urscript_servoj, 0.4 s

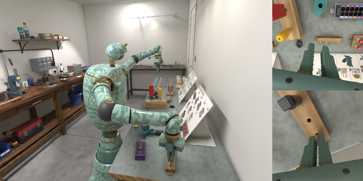R joints 91 71 -96 85 117 -94 -28, 474 -488 59, -1 -1 -100, 94 -33 0, 6. L joints 148 71 -116 103 163 -139 68, 403 407 326, 0 0 -100, 30 96 0, 14. Torso joints 323. Base. Camera 419 -1145 613, -15 94 -29, 99 14 -4
servoj([1.5943, 1.2427, -1.6704, 1.4872, 2.0413, -1.6441, -0.4875]) # right
rq_move(241) # right
servoj([2.5838, 1.2309, -2.0162, 1.7983, 2.8530, -2.4179, 1.1830]) # left
rq_move(222) # left
set_torso([0.323])
set_base([0.000, 0.000, 0.0000])

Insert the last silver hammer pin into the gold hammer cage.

servoj([1.6158, 1.2517, -1.6623, 1.5007, 2.0607, -1.6823, -0.4682]) # right
rq_move(255) # right
set_base([0.000, 0.000, -0.0002])
